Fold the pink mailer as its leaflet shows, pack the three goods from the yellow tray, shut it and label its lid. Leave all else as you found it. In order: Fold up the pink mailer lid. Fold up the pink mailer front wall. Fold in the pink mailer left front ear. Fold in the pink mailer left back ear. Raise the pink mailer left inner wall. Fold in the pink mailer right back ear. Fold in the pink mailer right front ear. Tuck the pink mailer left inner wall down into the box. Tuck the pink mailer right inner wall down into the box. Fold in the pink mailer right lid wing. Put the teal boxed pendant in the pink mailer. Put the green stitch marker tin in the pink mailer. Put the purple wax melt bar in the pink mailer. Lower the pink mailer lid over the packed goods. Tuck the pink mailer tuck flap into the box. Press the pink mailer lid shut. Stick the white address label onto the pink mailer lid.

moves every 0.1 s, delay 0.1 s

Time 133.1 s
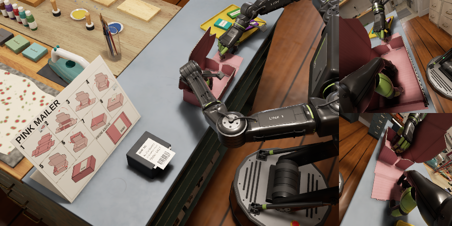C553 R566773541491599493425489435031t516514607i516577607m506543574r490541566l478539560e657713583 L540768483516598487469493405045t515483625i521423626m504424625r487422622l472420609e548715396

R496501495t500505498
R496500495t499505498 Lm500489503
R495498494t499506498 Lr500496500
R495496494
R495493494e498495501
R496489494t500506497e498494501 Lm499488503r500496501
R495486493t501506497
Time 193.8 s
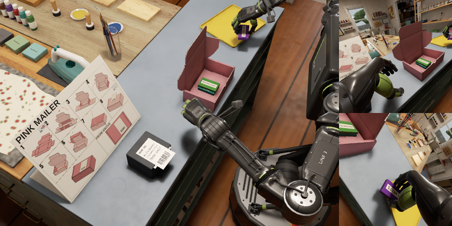C553 R583749554503599513401501513040t515520624i521575625m504575625r487570621l473571610e673698582 L529740434516588545564526428052t515486624i521420626m504419626r488419622l472417609e581703333

R491489461500482500500e472522503
R490489461500482500500e465524500
R489489461500481500500
R488492461499482500500
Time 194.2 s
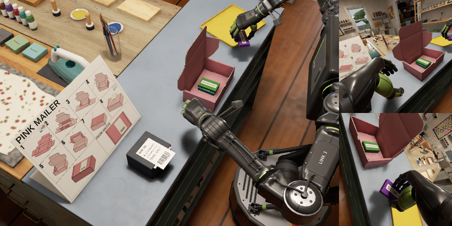C553 R579744537499599514401501485040t515520624i521575625m504575625r487570621l473571610e661708583 L529740434516588545564526428052t515486624i521420626m504419626r488419622l472417609e581703333

R485492461499482500500
R484494461499482500500
R482496463500482501500
R480499464500482501500
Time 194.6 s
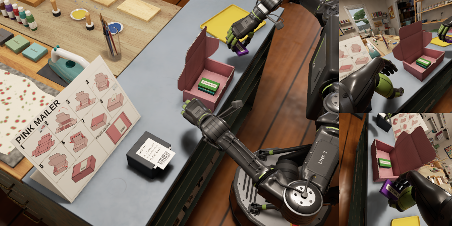C553 R572741520496599512409502458040t515520624i521574625m504575625r487570621l473571610e642719580 L529740434516588545564526428052t515486624i521420626m504419626r488419622l472417609e581703333

R478501466500482501500
R476504468499482501500
R474507470499482501500
R472512472500482501500
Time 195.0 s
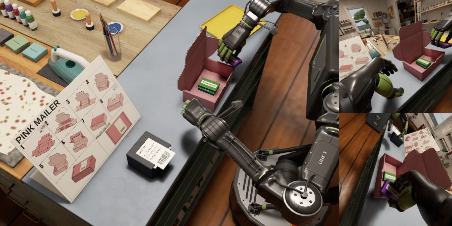C553 R560743503492599510426501432040t515520624i521574625m504575625r487570621l473571610e621726570 L528740434516588545564526428052t515486624i521420626m504419626r488419622l472417609e582703333

R470515474500482501500
R470517479499483501500
R473518484499486500500
R482513490500491500500
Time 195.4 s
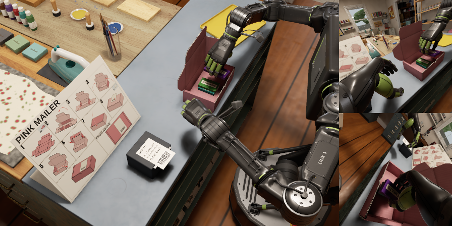C553 R546750493489599508446501416040t515520624i521574625m504575625r487571621l473571610e610729561 L528740434516588546564526428052t515486624i521420626m504419626r488419622l472417609e582703333

R491506495500495501500
hold
R501500500499499501500
hold
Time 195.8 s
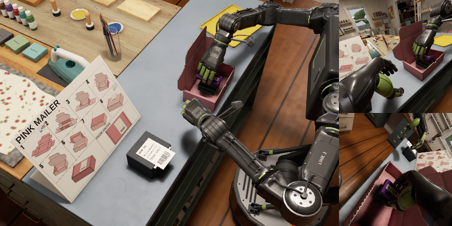C553 R542753490488599507453500412040t515520624i521574625m504575625r487571621l473571610e608730559 L529740434516588546564526428052t515486624i521420626m504419626r488419622l472417609e582703333

R501499501500500500500
hold
hold
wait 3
R502499502
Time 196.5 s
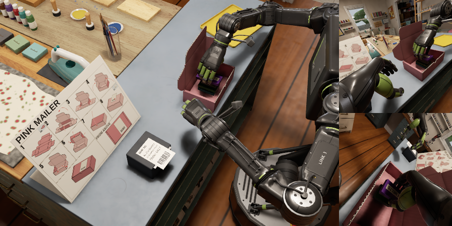C553 R542753490488599507453500412040t515520624i521574625m504575625r487571621l473571610e608730559 L529740434516588546564526428052t515486624i521420626m504419626r488419622l472417609e582703333

hold
hold
hold
R501511500
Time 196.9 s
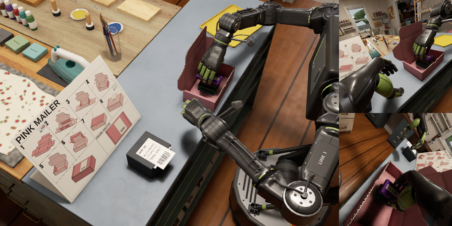C553 R542753491488599507453500412040t515520624i521574625m504575625r487571621l473571610e608730559 L529740434516588546564526428052t515486624i521420626m504419626r488419622l472417609e582703333

R501523500
R501521500
R501512501t500515497i500490498m500494498r500499500
Rt500505500i500497500m500498500
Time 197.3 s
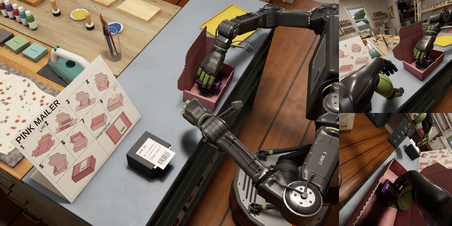C553 R542761491488599506453500412040t515520624i521575625m503575625r487570621l473571610e610734559 L528740434516588546564526428052t515486624i521420626m504419626r488419622l472417609e582703333

Rt500499500i500501500m500501500r500501500l500501500
R502501500t500497500i500503500m500504500r500504500l500504500
Rt500496500i500505500m500505500r500506500l500506500
Rt500494500i500506500m500506500r500510501l500511500
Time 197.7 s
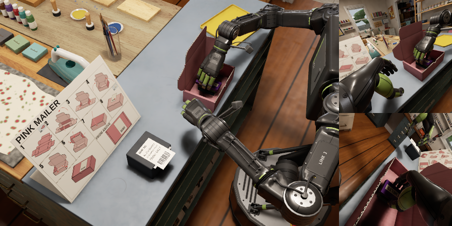C553 R542761491488599507453500412045t515517624i521577625m503577625r487572620l473573610e611734559 L529740434516588546564526428052t515486624i521420626m504419626r488419622l472417609e582703333

Rt500496500i500503500m500503500r500509501l500508500
Rt500498500r500505501l500506500
R501497501m501500500
R501489501
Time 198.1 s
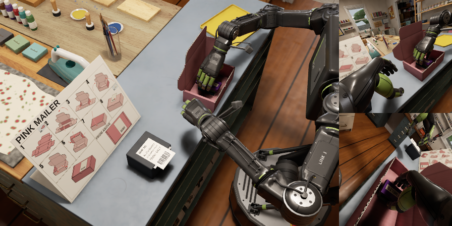C553 R542762490488599507453500412054t515513624i521581625m503581625r487581622l472583610e611734559 L528740434516588546564526428052t515486624i521420626m504419626r488419622l472417609e582703333

R501480501
R503474499
R505471498
R506471498
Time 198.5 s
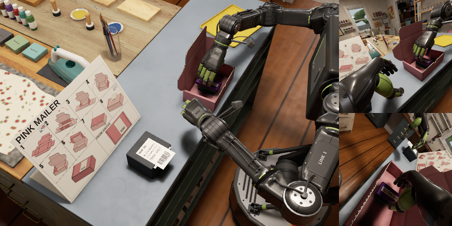C553 R543751490488599507453500412054t515513624i521581625m504581625r487581622l472584610e608730559 L528740434516588546564526428052t515486624i521420626m504419626r488419622l472417609e582703333

R505473499
R504482500
R502493500
hold
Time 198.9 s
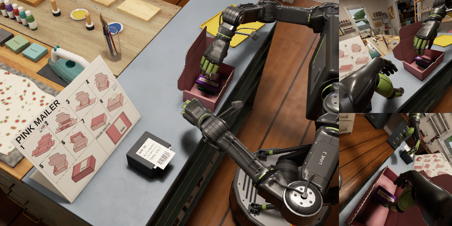C553 R545744489488599507453500412054t515513624i521581625m504581625r487581622l472584610e606727559 L529740434516588546564526428052t515486624i521420626m504419626r488419622l472417609e582703333

hold
Re500495503
Re500484508
Re501473513
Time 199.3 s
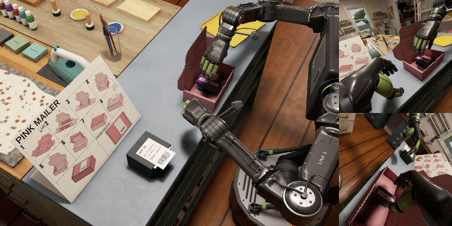C553 R544744489488599507453500412054t515513624i521581625m504581625r487581622l472584610e606723561 L528740434516588546564526428052t515486624i521420626m504419626r488419622l472417609e582703333

Re501469513
Re501469511
R502500501e501467509
R502500501500500500500e501468507
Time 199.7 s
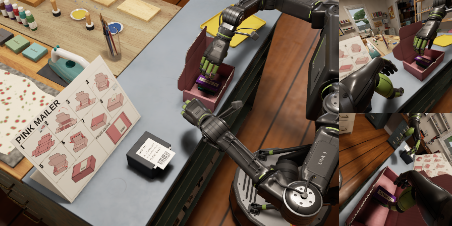C553 R544744489488599507453500412054t515513624i521581625m504581625r487581622l472584610e606709566 L529740434516588546564526428052t515486624i521420626m504419626r488419622l472417609e582703333

Re501469505
Re500468503
Re500468500
Re501469500
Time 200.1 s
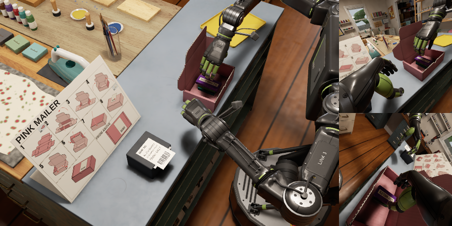C553 R544744489488599507453501412054t515513624i521581625m504581625r487581622l472584610e607695567 L528740434516588546564526428052t515486624i521420626m504419626r488419622l472417609e582704333

Re500469497
Re500468495
R502500501498501500500t500502500i500499500l500499500e501473495 L499496504t500507500i500493500m500493500r500494500l500494500
R503498500493505500500t500501500m500499500e507487503 L491483517500502501500t500509500i500491500m500491500r500491500l500491500
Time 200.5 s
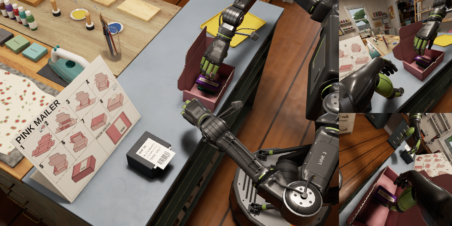C553 R544744489488599506452499412053t515513624i521581625m504581625r487581622l472583610e607682566 L528740434516588546564526428054t515488625i521418626m504418626r488418622l472415609e581703334

R504498500488509501500 L484474530500504501500t500508500
R504499501486512502500 L480472537499506501500e462497532
R504499501486512502500 L478473539499507502500e463495535
R504499499486511501500 L478476540500507502500e465494538
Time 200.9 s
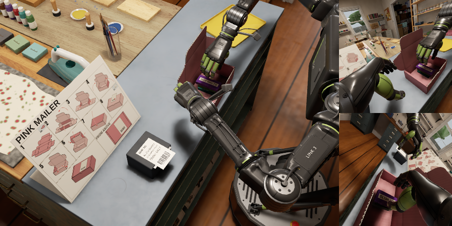C553 R545744489486599491441484421052t515514624i521580625m504580625r487581622l472583610e611683569 L521730447518588544558526423069t515495625i521411626m504411626r488410622l473410609e570703342

R504498498486511501500 L478478540500506502500e467495542
R504498499486512502500 L478481541499506502500
R504498499486512502500 L479483542499505502500
R503498499486511502500 L482485544499504503500
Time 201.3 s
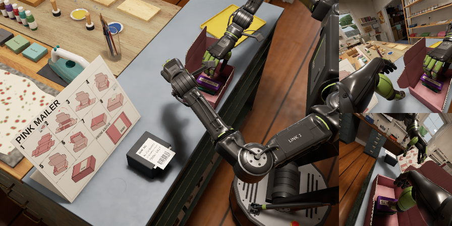C553 R546743487481594474429468437052t515514624i521580625m504580625r487581622l472583610e617688574 L511722465521589541550526417070t515495625i521411626m504411626r488410622l473410609e556701360

R502498500486511502500 L484485546499503503500
R502498500486512501500 L489486547498502502500
R502498499486512501500 L495486548498501502500e489484548
R502497499486512502500 L505487547498500503500
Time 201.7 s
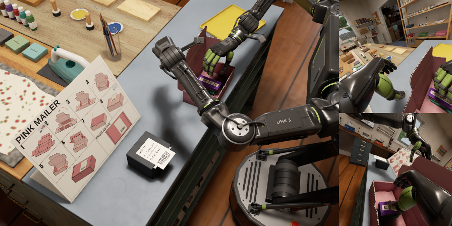C553 R546742487472586457420454461052t515514624i521580625m504580625r487581622l472583610e626707578 L505715488520591537545525414070t515495625i521411626m504411626r488410622l473410609e547695387

R501497499486512502500 L514488544498500503500
R501498499486511502500 L523490536
R500498499486511502500 L525491527500500501500
R500498498486512502500 L519494516500500501500
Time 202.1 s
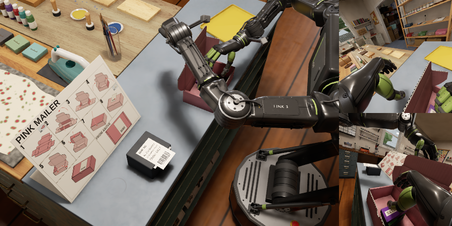C553 R546742487463576446417447483052t515514624i521580625m504580625r487581622l472583610e631718577 L512711503518592535544524414070t515495625i521411626m504411626r488410622l473410609e546691397

R500498498486512502500 L510497507
R500498498486512502500 L505499502
R499499498486512502500 L502499500
R499499499486511502500e511534483
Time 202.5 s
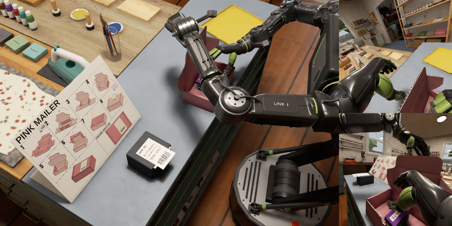C553 R546741487450562439418444510052t515514624i521580625m504580625r487581622l472583610e638734572 L516711507517592535544524414070t515495625i521411626m504411626r488410622l473410609e546690400

R499499499486511502500 Le500497502
R499498499485511501500
R499498499485512501500
R499499498486512502500
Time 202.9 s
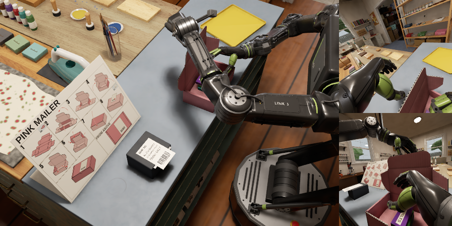C553 R544740487437545437424448539052t515514624i521580625m504580625r487581622l472583610e644753560 L516710507517592535544524414070t515495625i521411626m504411626r488410622l473410609e546689400

R498499498487512502500
R498500499486512501500e510526466
R498500499486511501500
R498499499486511502500
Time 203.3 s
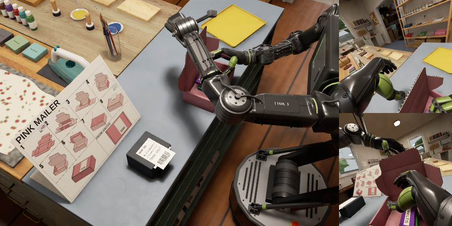C553 R543740487426531440433457561052t515514624i521580625m504580625r487581622l472583610e649765546 L516711507517592535544525414070t515495625i521411626m504411626r488410622l473410609e546688400

R497500500486512502500
R497500499486512501500
R497500499486511501500e506515459
R497501500486511501500e502511466
